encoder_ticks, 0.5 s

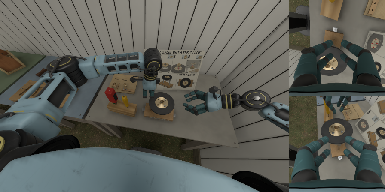R joints 25 84 -43 125 -54 43 -156, 390 -161 229, 15 81 -57, 98 -18 0, 35, tips 18 -26 130, 19 26 131, -19 25 131, -19 -25 131. L joints 79 24 -83 101 -100 97 87, 427 48 199, -2 6 -100, 98 20 -1, 18, tips 19 17 131, 19 -17 131, -19 -16 131, -19 17 131. Torso joints 814. Base. Head 10 57. Camera 122 10 650, 53 10 -84, 17 -98 0
2337,3009,1562,3475,1431,2539,268,35,18,-26,130,19,26,131,-19,25,131,-19,-25,131,2945,2325,1099,3199,915,3156,3041,18,19,17,131,19,-17,131,-19,-16,131,-19,17,131,814,0,0,2048,2163,2697

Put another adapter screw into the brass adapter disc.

2337,3010,1563,3475,1432,2539,267,35,18,-25,130,19,25,131,-19,25,131,-19,-25,131,2898,2479,1108,3080,898,3039,2716,16,19,16,131,19,-17,131,-19,-16,132,-19,16,132,814,0,0,2048,2161,2697
